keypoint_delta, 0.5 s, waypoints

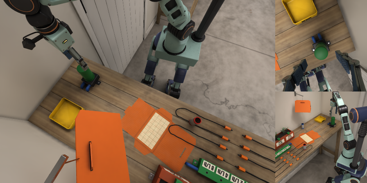R -282 477 322, -1 100 -1, -80 0 60, 90. Base. Camera 668, -3 94 34, 100 3 0

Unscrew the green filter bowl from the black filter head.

R499581499482499515519499487 B500500500
